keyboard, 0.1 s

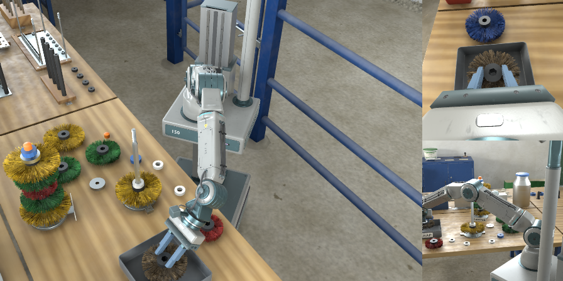R -79 1058 724, -55 72 -43, -62 -1 79, 42. Base. Camera 1944, 3 65 76, 100 -5 0

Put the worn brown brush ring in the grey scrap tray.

> f13 x10
